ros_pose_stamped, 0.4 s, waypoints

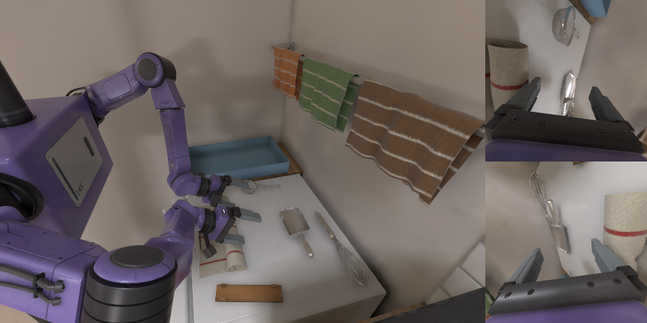R 530 -102 86, 86 1 -50, -50 0 -86, 94. L 530 48 87, 87 1 -50, 50 1 87, 94. Base. Camera 430 -536 644, 16 81 -57, 98 -22 -2
right_pose: {position: {x: 0.5304, y: -0.1021, z: 0.0858}, orientation: {x: -0.614, y: 0.611, z: -0.351, w: 0.355}}
right_gripper: {position: 0.0937}
left_pose: {position: {x: 0.5304, y: 0.0478, z: 0.0866}, orientation: {x: 0.609, y: 0.615, z: 0.355, w: 0.353}}
left_gripper: {position: 0.0938}
base: {forward: 0.0000, left: 0.0000, turn_left: 0.000}

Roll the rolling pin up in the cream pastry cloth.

right_pose: {position: {x: 0.5070, y: -0.1022, z: 0.0886}, orientation: {x: -0.614, y: 0.612, z: -0.351, w: 0.355}}
right_gripper: {position: 0.0939}
left_pose: {position: {x: 0.5071, y: 0.0481, z: 0.0891}, orientation: {x: 0.609, y: 0.615, z: 0.355, w: 0.354}}
left_gripper: {position: 0.0940}
base: {forward: -0.0002, left: 0.0000, turn_left: -0.001}
